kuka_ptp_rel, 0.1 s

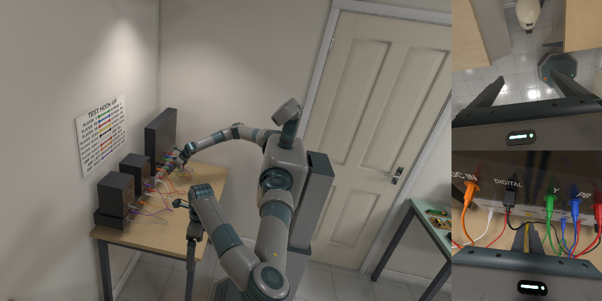R joints 62 57 -85 91 -133 47 50, 722 -418 865, 55 0 -83, 0 -100 -1, 11. L joints 80 90 -67 142 -80 98 -127, 332 421 1116, 0 0 -100, 0 -100 0, 128. Torso joints 800. Base. Camera 209 1126 1918, 8 -88 -46, -98 -16 13

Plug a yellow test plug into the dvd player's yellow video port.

R: PTP_REL {A1 0.01, A2 -0.16, A3 0.00, A4 -0.31, A5 0.10, A6 -0.09, A7 -0.16}
R: GRIP(0.0)
